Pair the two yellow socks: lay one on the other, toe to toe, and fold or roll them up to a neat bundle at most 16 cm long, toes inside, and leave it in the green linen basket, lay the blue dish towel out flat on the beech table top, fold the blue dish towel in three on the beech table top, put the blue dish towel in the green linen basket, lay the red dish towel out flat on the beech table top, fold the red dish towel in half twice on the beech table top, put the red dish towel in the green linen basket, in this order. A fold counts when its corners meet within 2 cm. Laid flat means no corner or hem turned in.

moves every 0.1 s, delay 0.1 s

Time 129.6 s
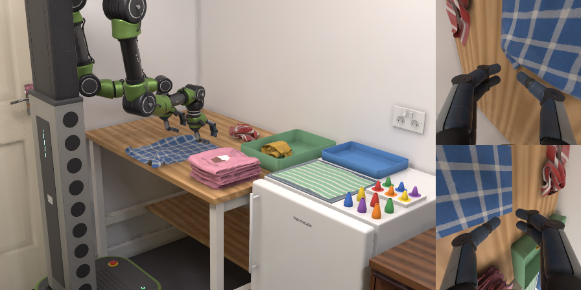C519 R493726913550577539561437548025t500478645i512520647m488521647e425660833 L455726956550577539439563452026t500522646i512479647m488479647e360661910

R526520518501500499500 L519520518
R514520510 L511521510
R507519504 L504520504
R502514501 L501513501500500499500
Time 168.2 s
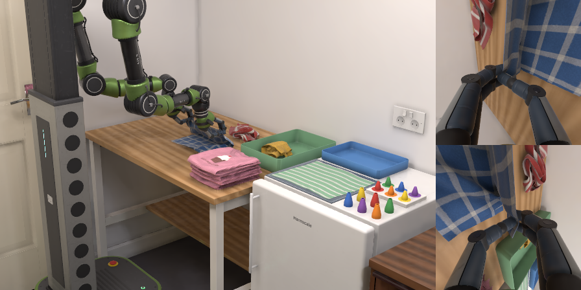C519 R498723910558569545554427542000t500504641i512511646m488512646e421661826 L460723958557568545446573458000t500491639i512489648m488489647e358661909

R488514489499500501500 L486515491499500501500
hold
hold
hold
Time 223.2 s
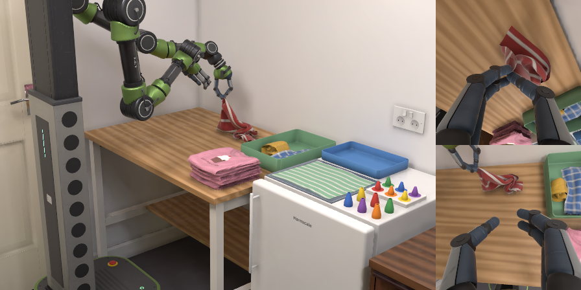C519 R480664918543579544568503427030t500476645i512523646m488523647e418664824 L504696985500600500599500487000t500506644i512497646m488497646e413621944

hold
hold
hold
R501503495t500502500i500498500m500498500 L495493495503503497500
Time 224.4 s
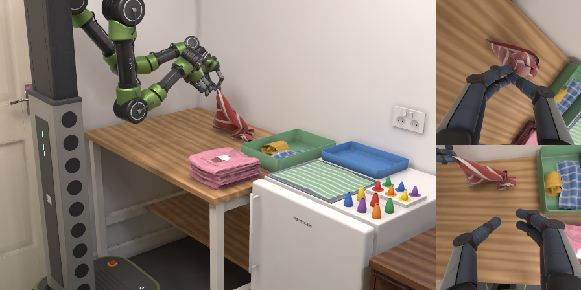C519 R483672906544579542567503426025t500479646i512521647m488521647e412664817 L494679974531593519588480457000t500506643i512497646m488497646e388650929

R506517473499502500500 L476461466518521482500t500472482
R506515475 L477460463519521484500
R506515476499501500500 L478460460520521485500
R506514477499501500500 L480460457521521486500
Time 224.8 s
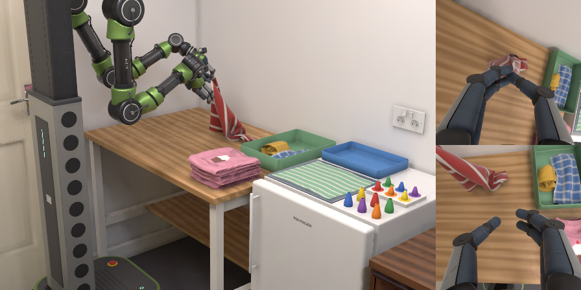C519 R486677898544580541566502425025t500478646i512521647m488521647e408664813 L487666963553580528571477433000t500506643i512497646m488496646e375658921

R506514478 L480461456521521486500
R505514478499502500500 L481461456522520487500
R505513478 L481462455521520487500
R505514478499502500500 L483462455521521487500
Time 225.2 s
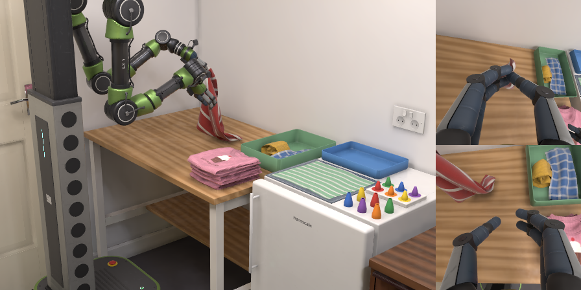C519 R488682890545580540565502424025t500478646i512521647m488521647e404664812 L482653949570564531551486415000t500505643i512497646m488496646e365661914

R505515477 L485461454520519487500
R506515476499501500500 L488458452517516487500
R507516474499502500500 L492456450513511488500
R507517472 L496453446508506490500
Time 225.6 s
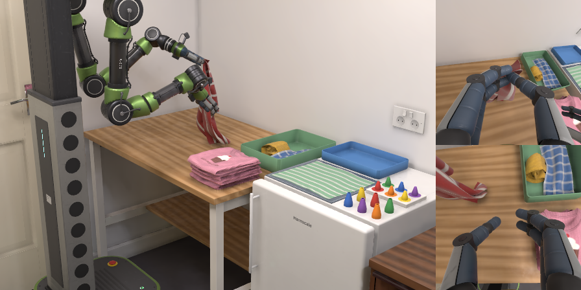C519 R490687883545581538564501423025t500478646i512521647m488521647e401664811 L478640934584547528533498406000t500505643i512497646m488496646e359663910

R507518470498502501500 L499451444505503491500
R507519470 L501450442503501491500
R508519470499502500500 L497458448502501493500
R507518472499502500500 L487475461
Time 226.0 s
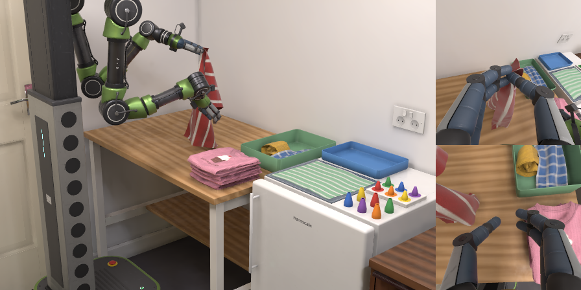C519 R493693873545581537562501422025t500478646i512521647m488521647e398663812 L479625916588537528531500405000t500505643i512497646m488496646e362663907

R505515476 L476499481499500501500
R503509485 L468524504498500506500
L464540522497500509500
L463550533497500511500
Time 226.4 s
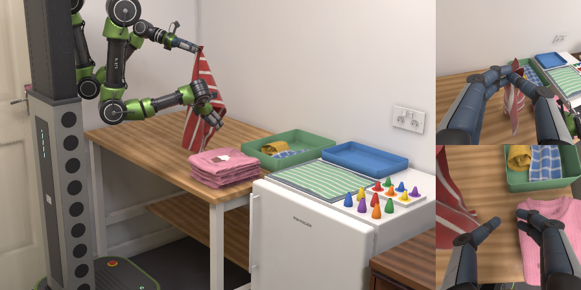C519 R494697867545582536561501421025t500478646i512521647m488521647e397663813 L470629914587541528530500405000t500505643i512498646m488496646e354664905

R497500502 L463553537496500512500
R494502506499500500500 L463554538496500512500
R488505512498500501500 L463553538495500512500
R481508520498500502500 L462552539495501512500
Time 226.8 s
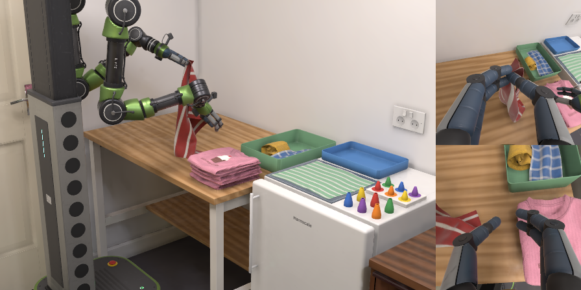C519 R493698869545582535561500421025t500478646i512521647m488521647e396663812 L459646926581553525530500405000t500505643i512497646m488496646e341664903

R475510527497500503500 L462551540495501512500
R471512531497500504500 L462551541495501511500
R470513532497500504500 L463551542494501511500
R469513532498500504500 L463551542494501512500
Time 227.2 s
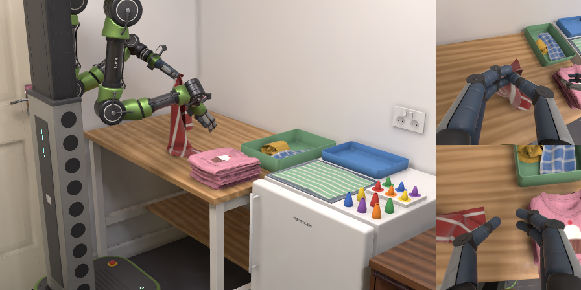C519 R485702878542585532561499421025t500478646i512521647m488521647e395663808 L447663939574564520529498404000t500505643i512497646m488496646e337664899

R470513532498500504500 L463550542494501512500
R470513532498500504500 L463550542495500512500
R474511527498500504500 L468543536495500510500
R483507518 L478528523497500507500
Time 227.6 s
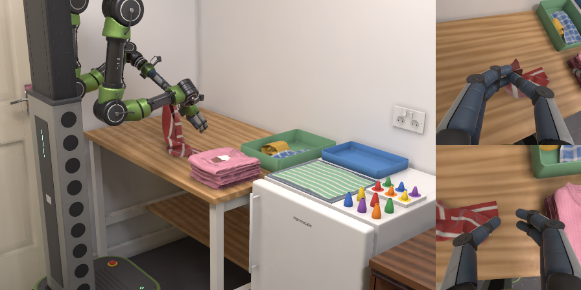C519 R476706888538588529561500421025t500478646i512521647m488521647e397663805 L435680953565574515528495404000t500505643i512497646m488496646e340664898

hold
hold
hold
hold
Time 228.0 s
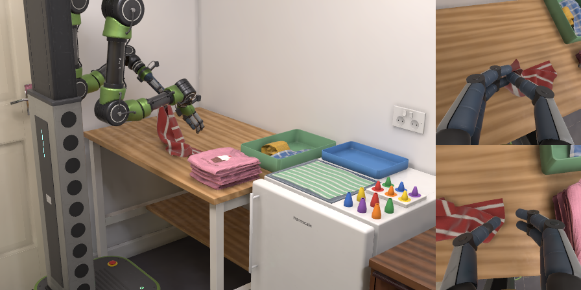C519 R474707891537588529561500421025t500478646i512521647m488521647e398663805 L432683955563576514528494404000t500505643i512497646m488496646e341664899

hold
hold
L500500501
R499500500
hold
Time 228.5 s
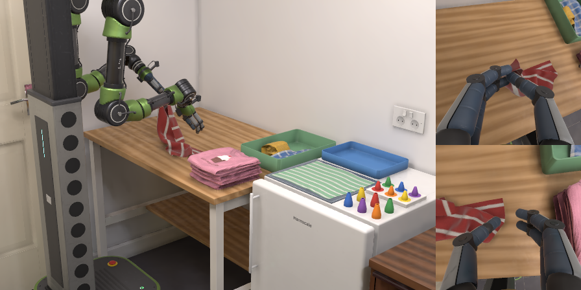C519 R474707891537588529561500421025t500478646i512521647m488521647e398663805 L433683956563576514528494404000t500505643i512497646m488496646e341664899

hold
hold
R501515513494498507500t500497500i500502500m500502500
R503532527487496515500
R506545539482495521500t500498500
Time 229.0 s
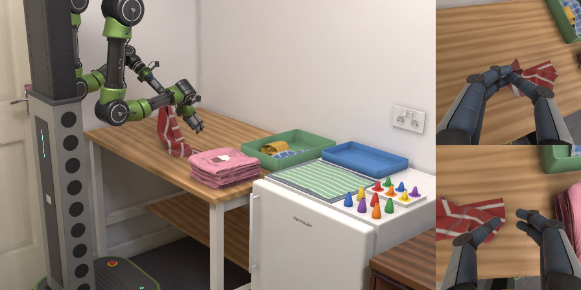C519 R474710893534590526562500421027t500477646i512521647m488521647e403664809 L432683956563576514528494404000t500505643i512497646m488496646e341664899

R507549542480495523500
R506547539481495522500
R504543533483495520500
R501535521
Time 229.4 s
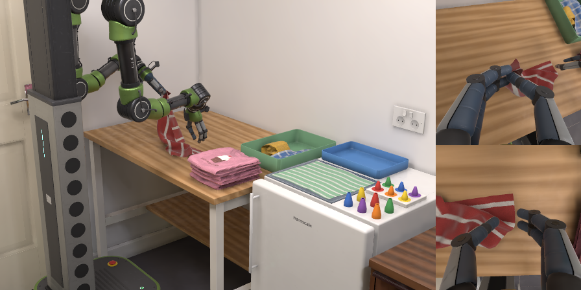C519 R475726905509599507566499425029t500476646i512523647m488523647e424663829 L433683956563577514528494404000t500505643i512497646m488496646e341664899

R499529511494498507500
R499525504
R499522501
R500515500
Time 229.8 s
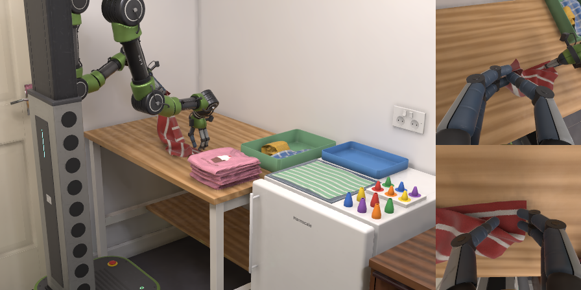C519 R475736909500600499568499427029t500476646i512523647m488523647e430661835 L433683956563576514528494404000t500505643i512497646m488496646e341664899

hold
hold
hold
Ri500501500m500501500
hold
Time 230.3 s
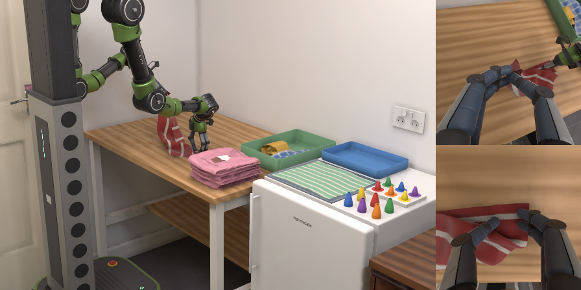C519 R475738910500600500568500427029t500476646i512523646m488523647e430660836 L433683956563576514528494404000t500505643i512497646m488496646e341664899

hold
R500503499t500505500i500495500m500495500
R500504499
Rt500505500
R499504498t500505500i500495500m500495500
Rt500505500i500496500m500495500
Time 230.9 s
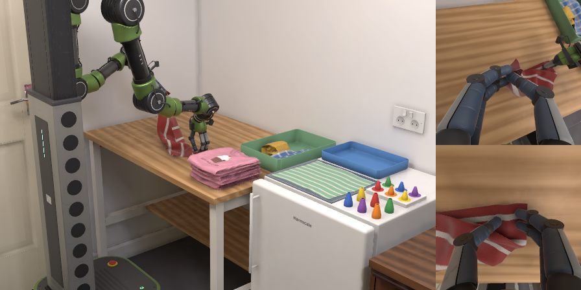C519 R476738910500600500568500427020t500481645i512518646m488518646e430660836 L432683956563576514528494404000t500505643i512497646m488496646e341664899

Ri500496500
Rt500504500i500496500m500496500
Rt500504500i500496500m500496500
Ri500496500m500496500
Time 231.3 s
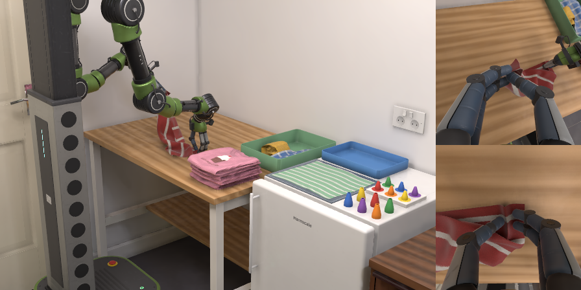C519 R476738910500600500568500427009t500486645i512513646m488513646e430660836 L433683956563576514528494404000t500505643i512497646m488496646e341664899

Rt500504501i500496501m500496501
Rt500503501i500496501m500496501
Rt500504501i500496501m500496501
Rt500505500i500495500m500495500
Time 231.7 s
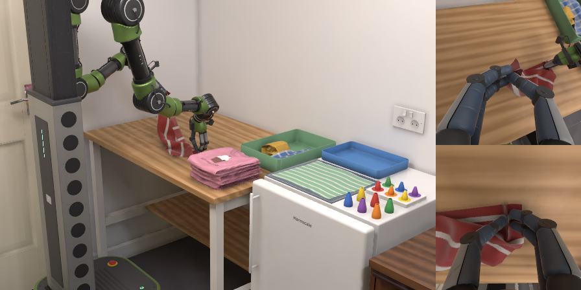C519 R476738910501600500568500427002t500490645i512509647m488509647e430660836 L432683956563576514528494404000t500505643i512497646m488496646e341664899

Rt500505500i500495500m500495500
Rt500501500i500494500m500495500
Ri500499500m500494500
Rt500507497i500494498m500494498
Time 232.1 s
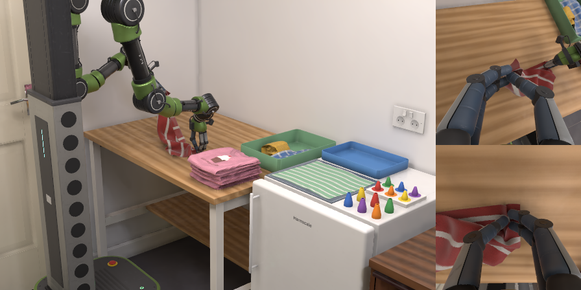C519 R476738910501600500568500427000t500491646i512507648m488506647e430660836 L432683956563576514528494404000t500505643i512497646m488496646e341664899

Rt500520489i500485492m500486492
Rt500531481i500476487m500478487
Rt500533478i500474485m500475485
Ri500476486
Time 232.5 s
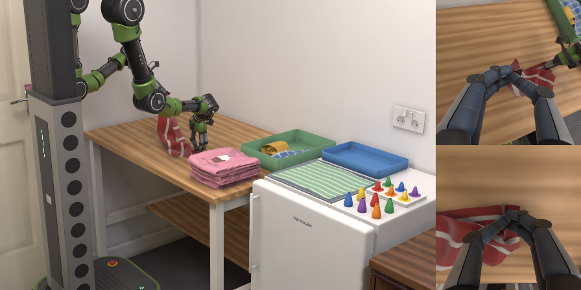C519 R476738910500600500568500427000t500493645i512504646m488503646e430660836 L433683956563576514528494404000t500505643i512497646m488496646e341664899

Rm500476486
hold
hold
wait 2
R507482495504501495500 L506496505500497505500
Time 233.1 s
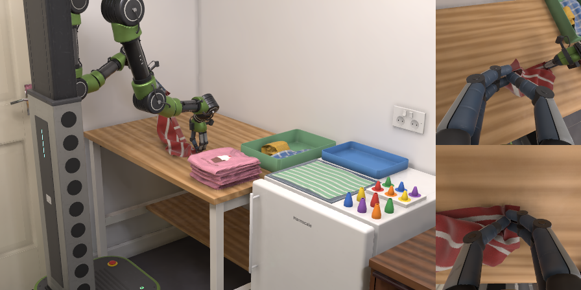C519 R476738910501600500568500427000t500494645i512504646m488503646e430660836 L433683956563577514529494404000t500505643i512497646m488496646e341664899

R516461493509502490500 L512493510501494509500
R523442492512502485500 L517490513501491513500
R526434491514502484500t500530480 L518488514501490514500
R526431491514502483500 L518487514501490515500
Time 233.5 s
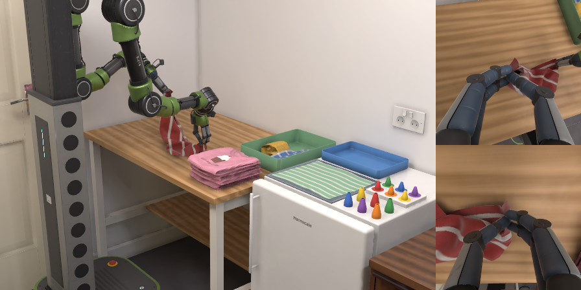C519 R483721908516598513566499425000t500494644i512504646m488503646e424663829 L438681960550584520538500407000t500505643i512497646m488497646e346664906

R526431491514502483500 L518485515501490514500
R527431491513502483500 L518484516502490511500
R528431490513503484500 L517482516503490505500
R528432489512503485500 L515479516504491497500
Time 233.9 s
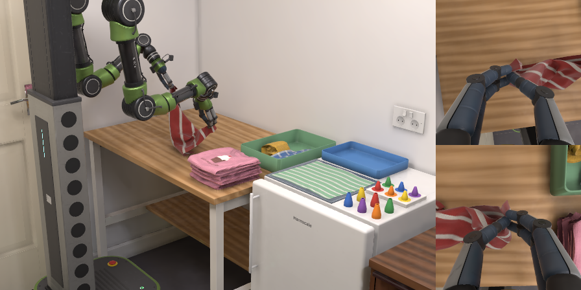C519 R493699906533591526564499423000t500495644i512504646m488503646e420664823 L443676966538589527547506412000t500505643i512497646m488497646e355663914

R528432488512502486500 L514477516505491490500
R528433488512502486500 L512476516506492486500
R528433487512502486500 L512474517506492484500
R528433488511502487500 L512474518506492483500
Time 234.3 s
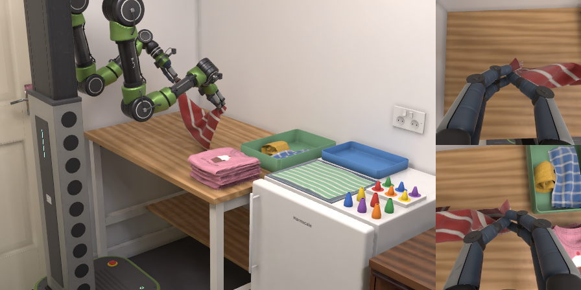C519 R501680903545582536562500422000t500495644i512504645m488503646e420664822 L447669971546582534555504417000t500505643i512497646m488497646e356663914

R527437488511502488500 L511474517506493484500
R520454491508502491500 L508481512505495488500
L504489506503497493500
hold
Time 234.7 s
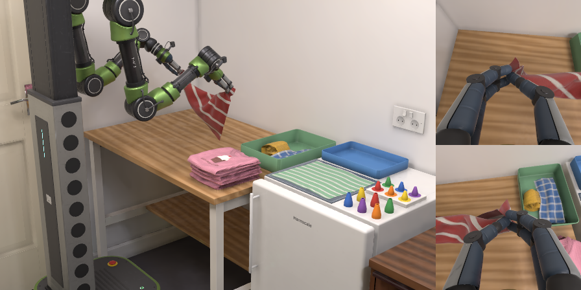C519 R509664900554573542561501421000t500495644i512504645m488503646e423663823 L451662976554573542560500420000t500505643i512497646m488497646e355663914

R500496499
R499498500500500499500
hold
hold
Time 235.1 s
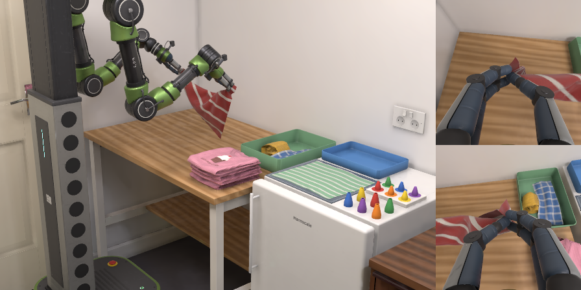C519 R509663900555572542561500421000t500495644i512504645m488503646e423663823 L451662976555572542561500421000t500505643i512497646m488497646e355663914

hold
hold
hold
hold
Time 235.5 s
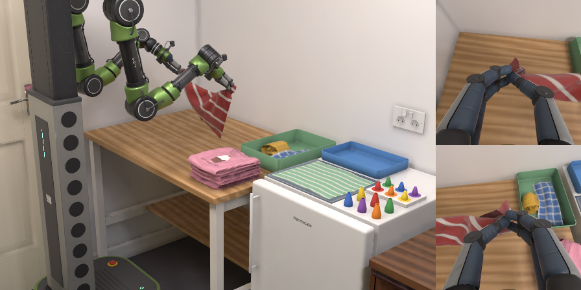C519 R509663900555572542561500421000t500495644i512504645m488503646e423663823 L451662976555572542561500421000t500505643i512497646m488497646e355663914

hold
hold
hold
hold
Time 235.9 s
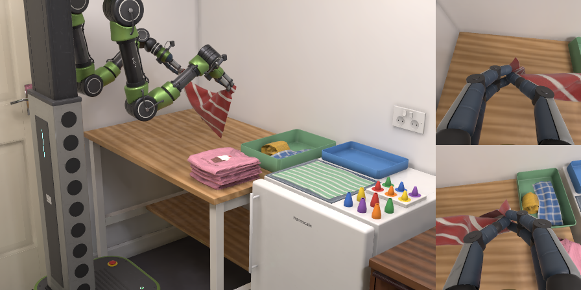C519 R509663900555572542561500421000t500495644i512504645m488503646e423663823 L451662976555572542561500421000t500505643i512497646m488497646e355663914

hold
hold
hold
hold
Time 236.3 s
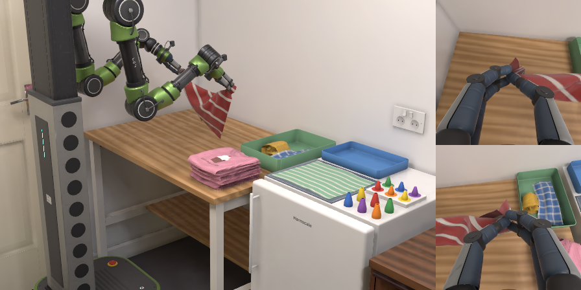C519 R509663900555572542561500421000t500495644i512504645m488503646e423663823 L451662976555572542561500421000t500505643i512497646m488497646e355663914

hold
hold
hold
hold
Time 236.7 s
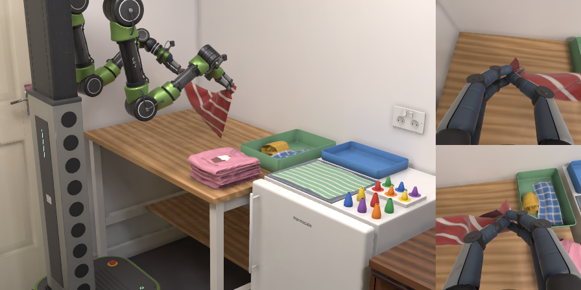C519 R509663900555572542561500421000t500495644i512504645m488503646e423663823 L451662976555572542561500421000t500505643i512497646m488497646e355663914

hold
R492517492498500503500 L485520499498500502500
R483536485496500505500 L472540498496500505500
R474553480493500508500 L462558495494500508500
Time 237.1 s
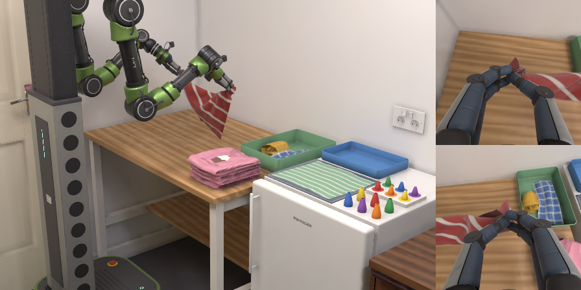C519 R507668898553574541561500421000t500495644i512504645m488503646e421664822 L448667976553574541561500421000t500505643i512497646m488497646e352664912

R468560480492500510500 L459563490492500510500
R464563479491500511500 L459565485492500511500
R462564479491500511500 L460565481492500511500
R460563476492500510500 L459564478492499510500
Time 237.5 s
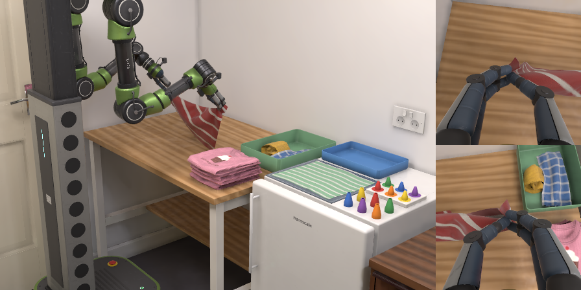C519 R496688892544583534561500421000t500495644i512504645m488503646e411664816 L435688972545583534561500421000t500505643i512497646m488497646e344664904

R458561474493500509500 L457562475493499509500
R455560472494500508500 L455560472494500509500
R454557471494500507500 L455557470495500508500
R456552471495500506500 L457551470497499509500
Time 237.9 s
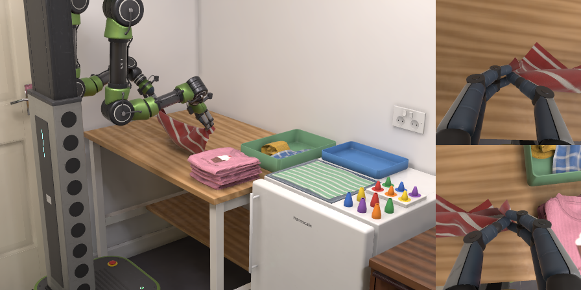C519 R482708883536589527561500421000t500495644i512504646m488503646e399663809 L421708963536589528561500421000t500505643i512497646m488497646e337663894

R459545471495500504500 L460545471499498509500
R462538472495500503500 L463538472503498510500
R464533473495500501500 L465533473506498511500
R465529474496501501500 L466529473507498511500
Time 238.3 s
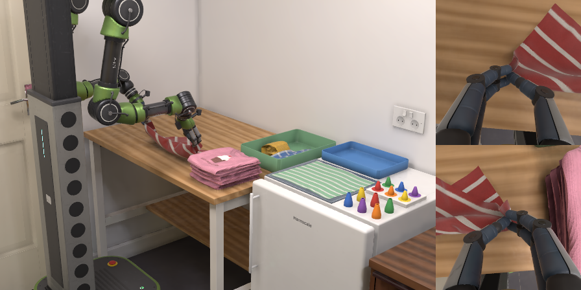C519 R470721874533592522561498421000t500495644i512504646m488503646e389661802 L408722954526592530562508422000t500505643i512497646m488497646e329661884

R466528474496501500500 L467527473508497511500
R466527474496501500500 L467527473508497511500
R468525475496501500500 L469525474508497511500
R476518482 L477518481
